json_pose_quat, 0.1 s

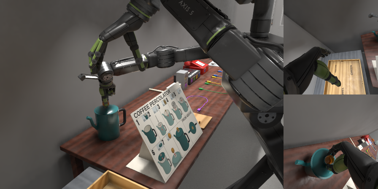R 654 -158 972, 1 -1 -100, 18 -98 1, 27, tips 11 24 124, 25 66 125, 7 67 125, -11 43 56, -22 42 51. L 490 309 1284, 0 0 -100, -100 0 0, 96, tips 15 12 123, 21 -106 124, 4 -106 125, -13 -107 122, -28 -104 102. Base. Camera 391 873 1441, 7 -92 -38, -100 -6 -3
{"right": {"position": [0.654, -0.158, 0.972], "rotation": [0.004, 0.996, 0.089, 0.007], "gripper": 0.027, "thumb": [0.011, 0.024, 0.124], "index": [0.025, 0.066, 0.125], "middle": [0.007, 0.067, 0.125], "ring": [-0.011, 0.043, 0.056], "little": [-0.022, 0.042, 0.051]}, "left": {"position": [0.490, 0.309, 1.284], "rotation": [0.002, 0.707, -0.707, 0.000], "gripper": 0.096, "thumb": [0.015, 0.012, 0.123], "index": [0.021, -0.106, 0.124], "middle": [0.004, -0.106, 0.125], "ring": [-0.013, -0.107, 0.122], "little": [-0.028, -0.104, 0.102]}, "base": [0.000, 0.000, 0.000]}

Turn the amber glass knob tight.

{"right": {"position": [0.654, -0.158, 0.979], "rotation": [0.001, 0.996, 0.094, 0.003], "gripper": 0.034, "thumb": [0.011, 0.020, 0.124], "index": [0.025, 0.071, 0.125], "middle": [0.007, 0.073, 0.125]}, "left": {"position": [0.490, 0.310, 1.284]}}
